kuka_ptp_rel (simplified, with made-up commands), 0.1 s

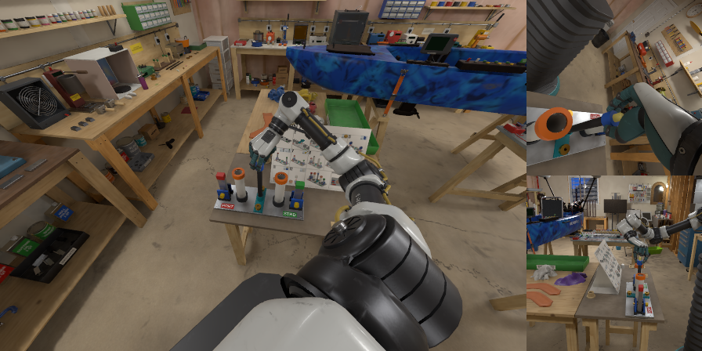R joints 23 58 99 109 -101 -81, 413 -355 1097, 20 20 -96, -21 96 16, 24, tips 14 21 124, 24 58 126, 6 61 126, -10 43 56, -22 41 51. Torso joints 444. Base. Head -41 47. Camera 52 -59 1546, 51 -45 -73, -66 -75 0

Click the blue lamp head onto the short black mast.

PTP_REL {A1 -0.41, A2 -0.26, A3 -0.22, A4 -0.40, A5 0.15, A6 -0.52}
GRIP(8.6)
